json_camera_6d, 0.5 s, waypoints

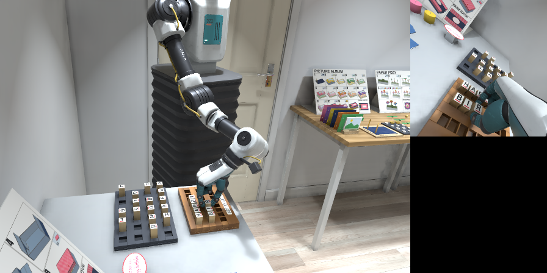R 7 199 880, -12 91 40, -96 0 -28, 5, tips 15 33 124, 16 61 125, 7 45 63, -10 42 56, -22 42 51. Base. Camera 578, 7 -91 -41
{"arm": {"position": [0.007, 0.199, 0.880], "rotation": [0.250, 0.416, -0.874, -0.961, -0.001, -0.275], "gripper": 0.005, "thumb": [0.015, 0.033, 0.124], "index": [0.016, 0.061, 0.125], "middle": [0.007, 0.045, 0.063], "ring": [-0.010, 0.042, 0.056], "little": [-0.022, 0.042, 0.051]}, "base": [0.000, 0.000, 0.000]}

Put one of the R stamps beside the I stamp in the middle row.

{"arm": {"position": [0.008, 0.206, 0.883], "rotation": [0.250, 0.416, -0.874, -0.961, 0.000, -0.275], "gripper": 0.000, "thumb": [0.015, 0.034, 0.124], "index": [0.016, 0.060, 0.125], "middle": [0.007, 0.045, 0.063], "ring": [-0.010, 0.042, 0.056], "little": [-0.021, 0.042, 0.051]}, "base": [0.000, 0.000, 0.000]}
